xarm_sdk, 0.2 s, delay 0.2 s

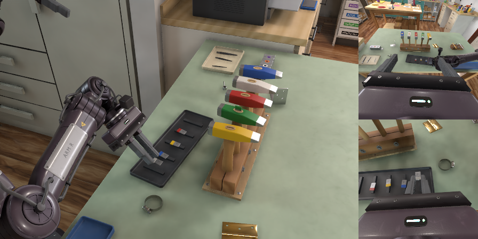R 507 -150 47, 48 -54 -69, -75 -66 -1, 14. L 432 140 345, 64 -67 -38, -72 -69 0, 110. Camera 366 -808 716, 24 73 -64, 94 -34 -3
right.set_servo_cartesian([507.1, -150.4, 46.8, -179.1, -46.4, -49.3])
right.set_gripper_position(106)
left.set_servo_cartesian([432.3, 140.4, 345.4, 179.5, -67.7, -46.0])
left.set_gripper_position(850)

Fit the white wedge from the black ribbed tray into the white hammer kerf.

right.set_servo_cartesian([538.8, -130.6, 133.5, -150.3, -41.9, -69.4])
right.set_gripper_position(0)
left.set_servo_cartesian([432.1, 140.4, 345.5, 179.8, -67.7, -46.2])
